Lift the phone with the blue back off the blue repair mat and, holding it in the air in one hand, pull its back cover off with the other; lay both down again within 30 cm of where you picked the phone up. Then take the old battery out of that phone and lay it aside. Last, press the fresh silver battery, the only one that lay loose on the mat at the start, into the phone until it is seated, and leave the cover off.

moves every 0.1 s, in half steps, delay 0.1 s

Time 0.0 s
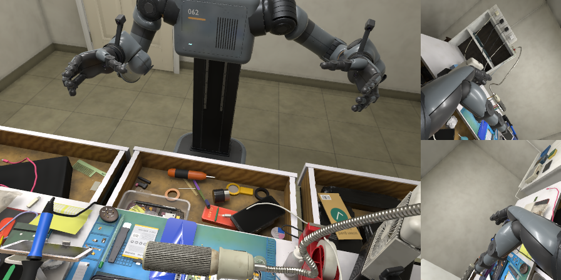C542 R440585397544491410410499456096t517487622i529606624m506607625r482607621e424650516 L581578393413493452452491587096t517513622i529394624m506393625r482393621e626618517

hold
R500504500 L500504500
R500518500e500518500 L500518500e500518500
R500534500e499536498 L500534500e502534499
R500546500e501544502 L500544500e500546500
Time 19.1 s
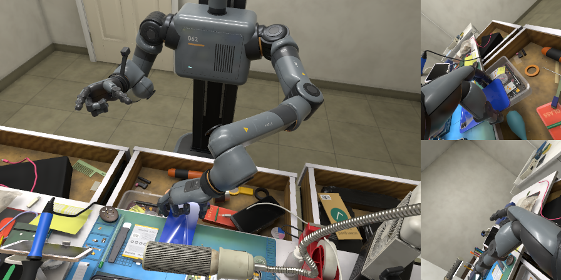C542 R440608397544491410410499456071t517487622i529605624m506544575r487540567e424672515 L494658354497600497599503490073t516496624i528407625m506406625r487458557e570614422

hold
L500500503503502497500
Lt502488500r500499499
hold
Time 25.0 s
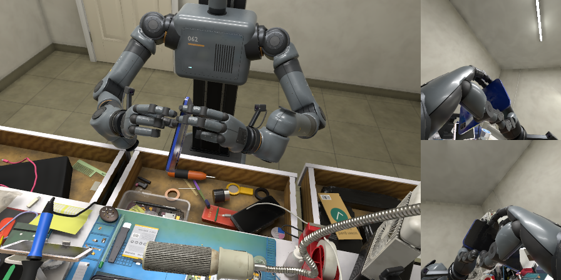C542 R489595369599500484489427432043t517506619i527586620m506544575r487540567e416649468 L495594370402496518509572569071t517495624i528408625m506407625r486457556e593647443

hold
hold
hold
R503500500
hold
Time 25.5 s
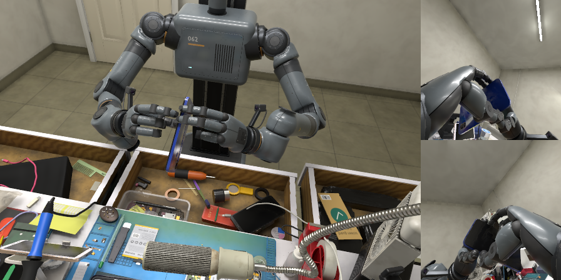C542 R489595369599500484489427432043t517506619i527586620m506544575r487540567e416649468 L495594370402496518509572569071t517495624i528408625m506407625r486457556e593647443

R506500500
hold
R506498500
hold
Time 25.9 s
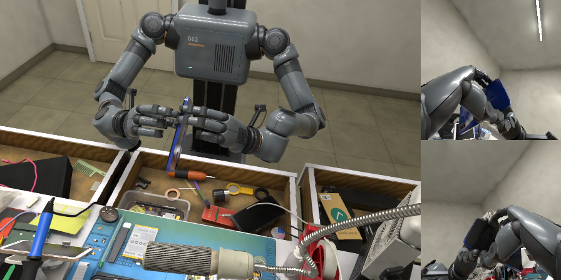C542 R490595369599500484489427432043t517506619i527586620m506544575r487540567e417649468 L495594370402496518509572569071t517495624i528408625m506407625r486457556e593647443

R506498500
R506500500
R498500501i500501500 L500498500
hold
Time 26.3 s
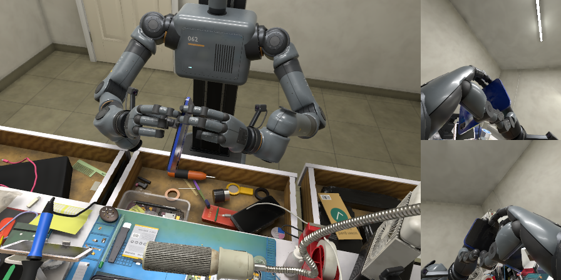C542 R490595369599500484489427432043t517506619i527586620m506544575r487540567e417649468 L495594370402496517509572569071t517495624i528408625m506407624r486457556e593647443

L498498501
hold
Lt501471497i499514500
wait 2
R503498500
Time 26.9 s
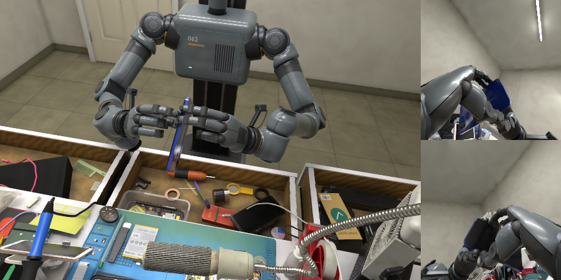C542 R490595369599500484489427432043t517506619i527587620m506544575r487540567e417649468 L495594370402496518509572569071t517495624i528408625m506407625r486457556e593647443

R507498499
hold
R504500502
hold
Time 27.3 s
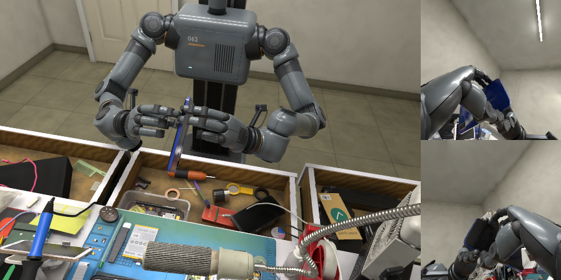C542 R491595369599500484489427432043t517506619i527587620m506544575r487540567e417649468 L495594370402496517509572569071t517495624i528408625m506407624r486457556e593647443

hold
R504498499t501502498i500498498
R506498498499500498500t501504500i500496500m500500499
R507498499t500508500i499492500m500499497r500500498
R508498501t500501499i500499499m500499500r500500501
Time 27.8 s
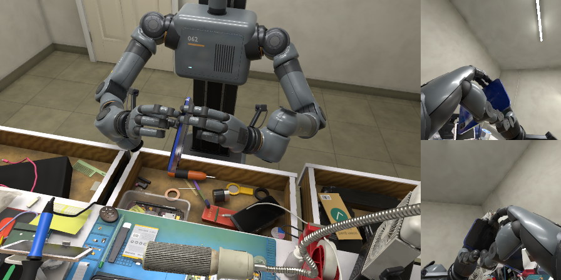C542 R491595368599499483488427433040t517508618i527585620m506544574r487540566e418650467 L496594370402496517509572569071t517496624i528409625m506407624r486457556e593647443

R508498501t500499500i500500499m500500501r500500501
Rt501503500i500497500m500500501r500501500
Rt501507501i500494501m500500497r500500497
Rt501508499i500493499
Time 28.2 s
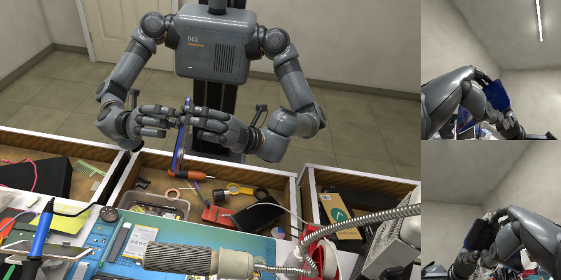C542 R492595368599499483488427432039t516509618i527584619m506544574r487541566e418650467 L496594369402496517509572569071t516496624i528409625m506407624r486457556e594647443

Rt501507499m500500497r500500497
Rm500500497r500500497
Rt501509499i499491499m500500497r500500497
Rt501510499i499489499m500500497r500500497 Lt503470497i499514500
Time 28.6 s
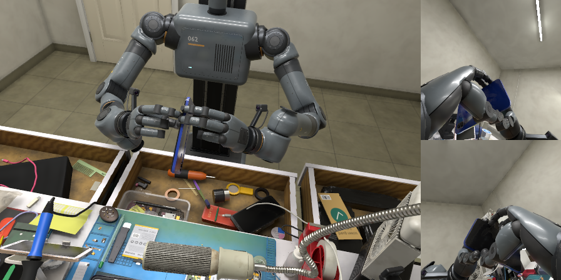C542 R492595368599499484488427432037t516510617i527583618m506544570r487540562e418649467 L496594369402496517509572569071t516496624i528409625m506407624r486457556e594647443

Rt501511499r500501498
Rt502512499i499488498
Rt502514499i499487498r500501500
Ri499486498
Rt502515498i499485497
Rt503516498i499484497
Lt504470497i499513500m499515499
Rt503518498i499483497m500501499
Rt503519497i499482496r500500499
hold
Rt503521497i499480496m500500499
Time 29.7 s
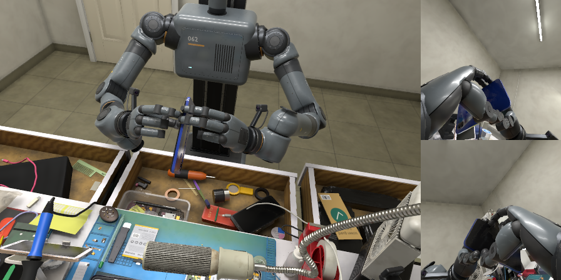C542 R492595368599499484488427432038t516510617i527583619m506544566r487542559e418649467 L496594369402496517509572569071t516496624i528409625m506407624r486457556e593647443

hold
Rt503523496i498478495m500500499
R507500502500500500500
R507500502504500499500t503524496i498477494m500500499r500501499
R507500502507500499500t504525496i498476494
R506500500506500500500t504526495i498475493m500500499
hold
